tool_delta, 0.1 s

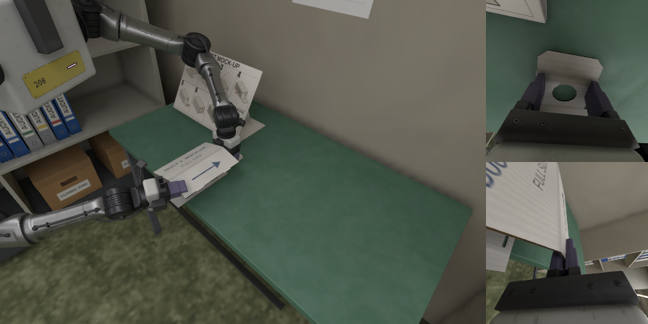R -174 602 555, 91 10 41, 18 -97 -18, 2. L -55 689 802, 0 100 0, 72 0 -70, 68. Base. Camera 704, 0 67 74, 100 -1 0

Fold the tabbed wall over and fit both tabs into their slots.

R497480500511500527498 L500498505499500500499 B500500500
